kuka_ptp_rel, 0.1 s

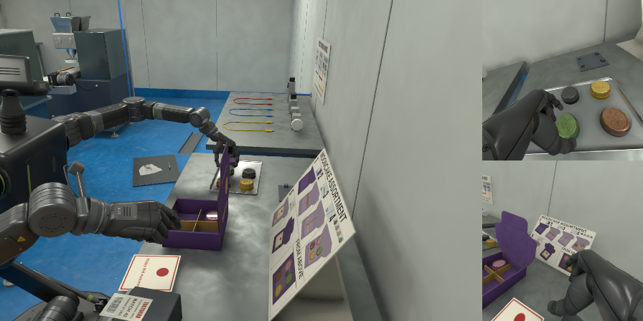R joints 86 71 -53 100 98 -55 21, 562 -287 212, 18 49 -85, 93 19 31, 48, tips 15 4 125, 15 90 126, 6 44 74, -10 41 66, -21 39 60. L joints 102 67 -93 83 85 -49 40, 624 403 51, 8 -33 -94, -97 -26 0, 40, tips 15 -9 124, 15 -84 125, 6 -44 73, -10 -40 65, -21 -39 59. Torso joints 178. Base. Camera 782 -867 656, -7 91 -42, 100 9 2

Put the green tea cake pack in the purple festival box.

R: GRIP(48.0)
L: PTP_REL {A1 -0.36, A2 0.07, A3 -0.05, A4 0.25, A5 -0.31, A6 0.38, A7 0.30}
L: GRIP(39.8)
L: SET_thumb({thumb_x 0.0, thumb_y 4.1, thumb_z 0.0})
L: SET_index({index_x 0.0, index_y -5.0, index_z 0.0})
L: SET_middle({middle_x 0.0, middle_y 0.2, middle_z 2.0})
L: SET_ring({ring_x 0.0, ring_y 0.1, ring_z 1.5})
L: SET_little({little_x 0.1, little_y 0.0, little_z 1.4})
